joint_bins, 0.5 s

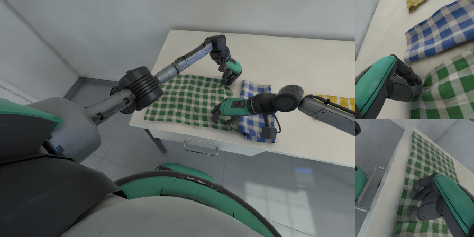R joints 67 58 -81 120 83 -49 -27, 381 -74 809, 0 0 -100, 13 99 0, 20, tips 12 33 126, 24 66 123, 2 68 125, -13 70 122, -28 70 110. L joints 67 -1 -49 44 66 -63 -46, 617 -74 796, 1 -2 -100, -31 95 -2, 0, tips 16 -37 125, 22 -51 126, 4 -49 125, -13 -47 122, -28 -49 109. Torso joints 226. Base. Head 17 54. Camera 129 21 1257, 43 17 -89, 29 -96 -4

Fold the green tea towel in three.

128 134 130 131 133 127 123 99 129 128 127 127 130 129 130 129 128 128 129 128 129 131 127 128 128 128 128 128 128 128 0 128 128 128 128 128 128 128 128 128 128 128 128 128 128 128 128 128 128 128 128 128
